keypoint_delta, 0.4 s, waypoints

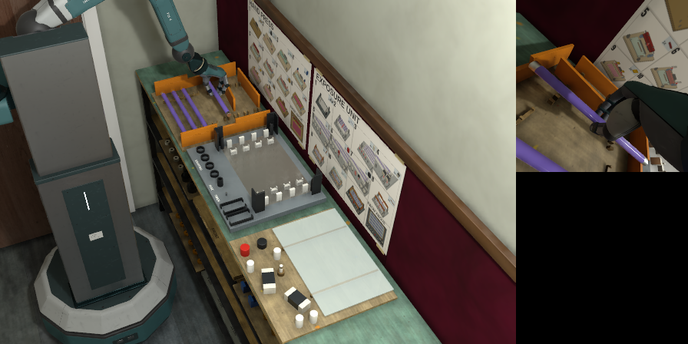R -153 1325 1851, 0 100 0, 91 0 40, 11, tips 15 31 124, 21 57 125, 4 57 125. Base. Camera 2225, 0 68 73, 100 0 0

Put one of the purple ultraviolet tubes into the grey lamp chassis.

R585435540510499504490499495t501513496i500492497m500496498
